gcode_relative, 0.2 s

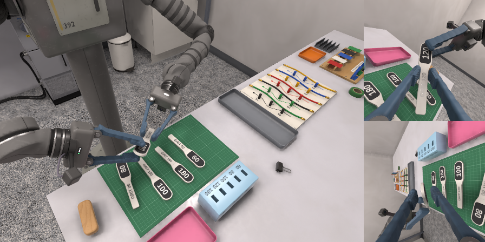R 568 -103 181, 33 81 -49, 12 -55 -83, 30. L 524 -35 148, 52 -84 -18, -80 -55 25, 19. Camera 873 -235 650, -49 46 -74, 65 76 5

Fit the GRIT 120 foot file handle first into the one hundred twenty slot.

T2 G91 G1 X0.0 Y0.0 Z0.0 A0.0 B0.0 C0.0 S0.0
